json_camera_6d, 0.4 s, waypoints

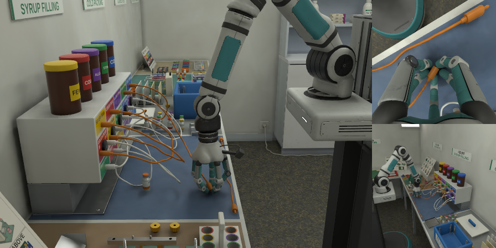R 76 193 1144, 6 97 24, -99 9 -11, 25, tips 0 -20 146, 19 -6 145, 12 17 145, -12 17 145, -18 -6 145. Base. Camera 1375, -2 -94 -33
{"arm": {"position": [0.076, 0.193, 1.144], "rotation": [0.129, 0.228, -0.965, -0.990, 0.091, -0.111], "gripper": 0.025, "thumb": [0.000, -0.020, 0.146], "index": [0.019, -0.006, 0.145], "middle": [0.012, 0.017, 0.145], "ring": [-0.012, 0.017, 0.145], "little": [-0.018, -0.006, 0.145]}, "base": [0.000, 0.000, 0.000]}

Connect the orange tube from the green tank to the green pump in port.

{"arm": {"position": [0.072, 0.178, 1.144], "rotation": [0.004, -0.206, -0.979, -0.977, 0.209, -0.048], "gripper": 0.027, "thumb": [0.000, -0.021, 0.147], "index": [0.021, -0.006, 0.146], "middle": [0.013, 0.017, 0.146], "ring": [-0.013, 0.018, 0.146], "little": [-0.021, -0.007, 0.147]}, "base": [0.000, 0.000, 0.000]}
